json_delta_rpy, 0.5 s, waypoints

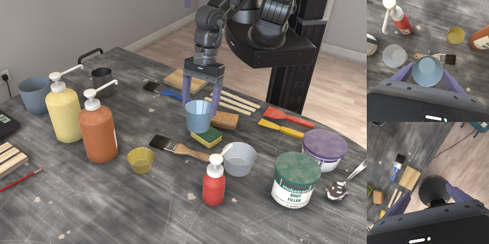R 389 43 1062, 0 0 -100, 0 -100 0, 110. L 428 586 913, 13 19 -97, 76 -65 -3, 87. Camera 591 1384 1502, -11 -77 -62, -99 14 0

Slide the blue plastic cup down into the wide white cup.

{"right": {"position": {"x": -0.1, "y": 0.0, "z": 0.1}, "rotation": {"roll": 0.0, "pitch": -0.1, "yaw": 0.0}}, "left": {"position": {"x": -107.1, "y": 106.5, "z": -9.0}, "rotation": {"roll": -4.8, "pitch": 1.9, "yaw": 0.1}, "grip": 0.75}}
